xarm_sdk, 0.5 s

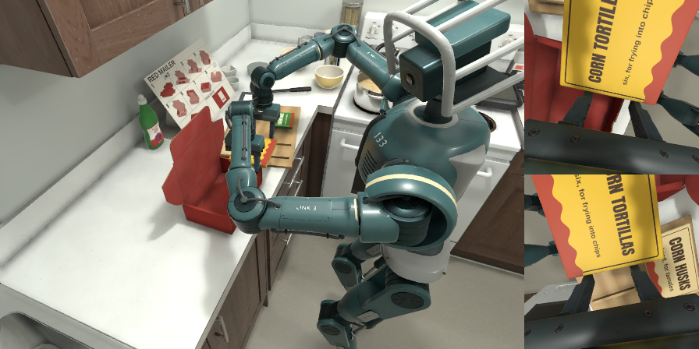R 498 -145 121, 0 10 -100, 100 6 0, 55. L 489 10 115, 1 -7 -100, -100 -7 -1, 55. Base. Camera 148 690 788, 29 -67 -69, -93 -37 -3
right.set_servo_cartesian([498.1, -145.4, 121.3, 179.7, -5.7, 93.5])
right.set_gripper_position(424)
left.set_servo_cartesian([488.7, 10.5, 114.8, -179.6, -4.3, -86.3])
left.set_gripper_position(424)
base.move(0.0, 0.0, 0.0)

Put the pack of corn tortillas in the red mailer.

right.set_servo_cartesian([515.3, -32.5, 118.7, 179.7, -7.1, 90.5])
left.set_servo_cartesian([514.8, 114.1, 112.6, -179.7, -5.2, -89.9])
base.move(0.1, 0.0, 0.0)
